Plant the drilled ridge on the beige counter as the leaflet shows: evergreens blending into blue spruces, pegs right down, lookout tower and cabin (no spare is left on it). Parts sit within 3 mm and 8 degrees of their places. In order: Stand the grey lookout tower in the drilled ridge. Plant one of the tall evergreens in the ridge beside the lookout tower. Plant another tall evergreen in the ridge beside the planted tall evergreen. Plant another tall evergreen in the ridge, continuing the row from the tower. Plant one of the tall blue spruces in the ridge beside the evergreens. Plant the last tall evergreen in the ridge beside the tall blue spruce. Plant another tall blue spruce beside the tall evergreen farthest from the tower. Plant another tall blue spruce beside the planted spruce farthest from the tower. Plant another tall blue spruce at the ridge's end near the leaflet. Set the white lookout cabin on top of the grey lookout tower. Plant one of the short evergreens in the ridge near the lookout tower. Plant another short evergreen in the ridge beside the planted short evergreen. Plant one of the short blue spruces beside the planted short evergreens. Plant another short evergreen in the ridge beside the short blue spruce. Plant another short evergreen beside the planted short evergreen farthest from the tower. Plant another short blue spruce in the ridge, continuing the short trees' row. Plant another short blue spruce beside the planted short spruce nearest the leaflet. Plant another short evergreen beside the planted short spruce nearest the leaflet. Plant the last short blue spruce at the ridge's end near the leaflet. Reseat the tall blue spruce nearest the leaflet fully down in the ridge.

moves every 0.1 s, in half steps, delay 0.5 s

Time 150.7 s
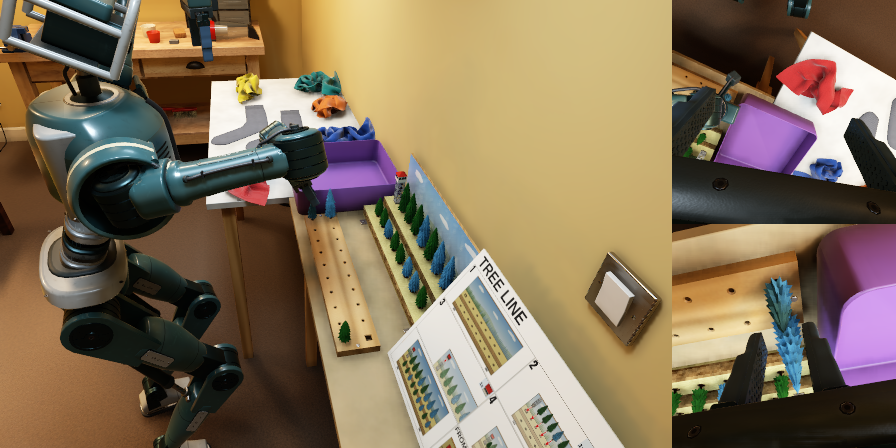C537 R490673505542590513475497597031e488599430 L426581512500600499457500590110e376550562

R500512500
R500504500500500500497
R500500500
R500500500500500500497
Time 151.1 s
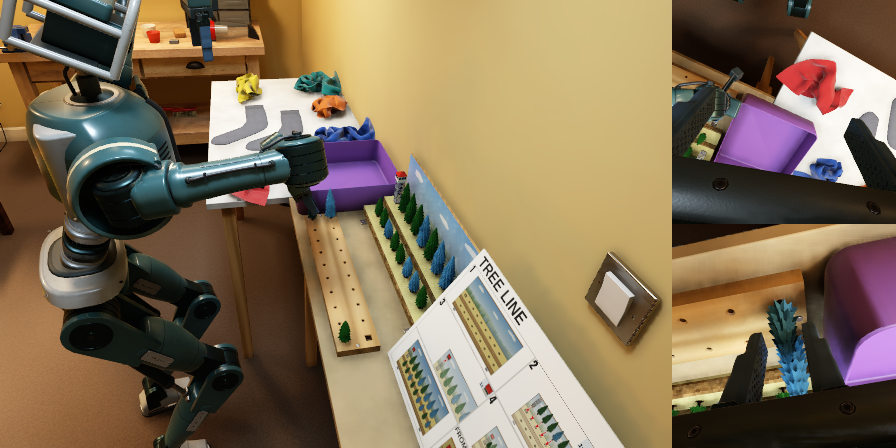C537 R489682505542590513475498597028e488604431 L426581512500600499457500590110e376550562

R500498500
R500490500
R500480500
R500468500
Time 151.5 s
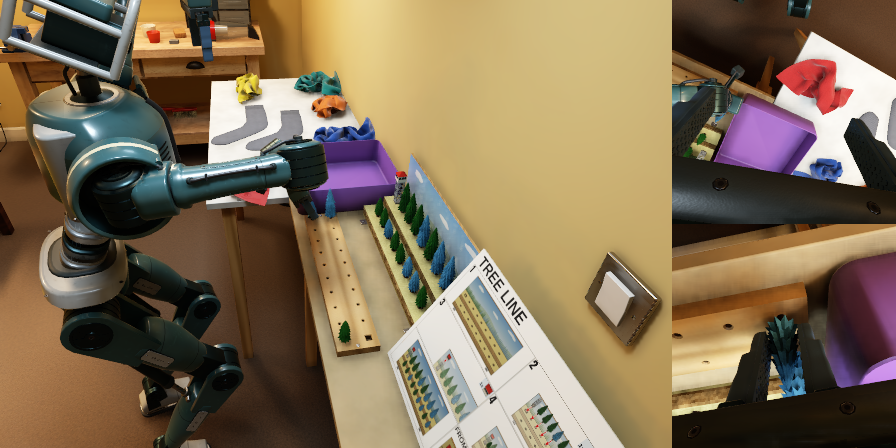C537 R489685505542590513475498597024e488605432 L426581512500600499457500590110e376550562

R502460499
R506454490e497466486
R514454478498502501500
R533462453500506500500
R549474427500512500500
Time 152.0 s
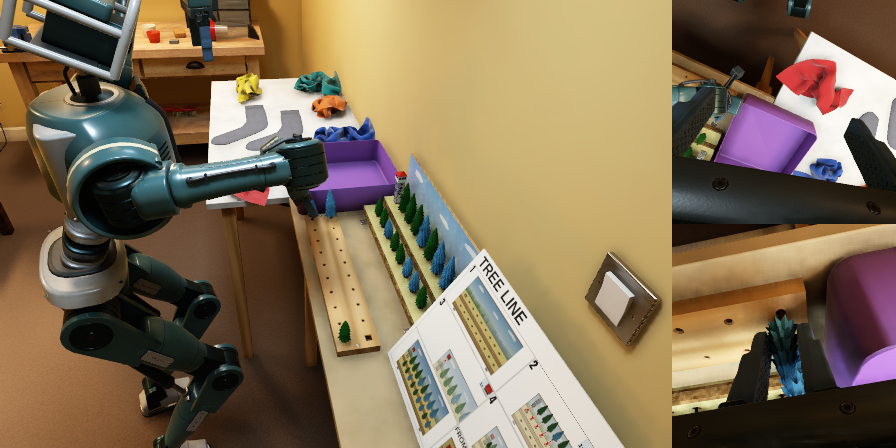C537 R489682505542590513475498597023e488602431 L426581512500600499457500590110e376550562

R556480415500522500500
R557482412498530501500
R560482413498532501500
R561482410500532500500
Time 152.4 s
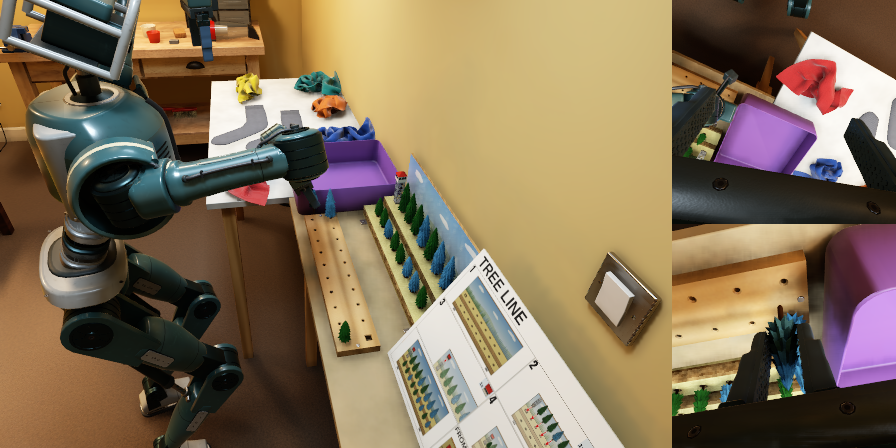C537 R492672501542590512475498597023e488596423 L426581512500600499457500590110e376550562

R559484411500534500500
R557484412500534500500
R559484411498532501500e485496447
R559486411498532501500e484496450
